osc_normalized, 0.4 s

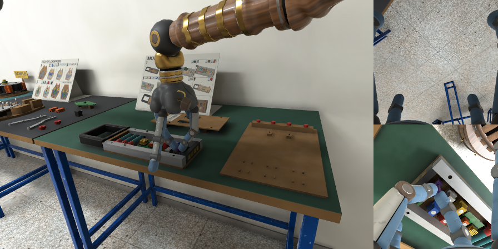R 449 -205 40, -1 -3 -100, 4 100 -3, 0, tips 0 -9 178, 124 0 174, 0 10 179, -116 0 177. L 249 868 216, 0 0 -100, 0 -100 0, 195, tips 0 110 179, 110 0 179, 0 -110 179, -110 0 179. Base. Camera -25 -467 306, 84 41 -35, 42 -91 -6

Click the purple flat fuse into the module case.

[0.002, 0.002, -0.064, 0.000, 0.000, 0.000, 1.00, 0.000, 0.000, 0.000, 0.000, 0.000, 0.000, 0.000, 0.000, 0.000, 0.000, 0.000, 0.000, 0.000, 0.000, 0.000, 0.000, 0.000, 0.000, -1.00, 0.000, 0.000, 0.000, 0.000, 0.000, 0.000, 0.000, 0.000, 0.000, 0.000, 0.000, 0.000, 0.000, 0.000, 0.000]
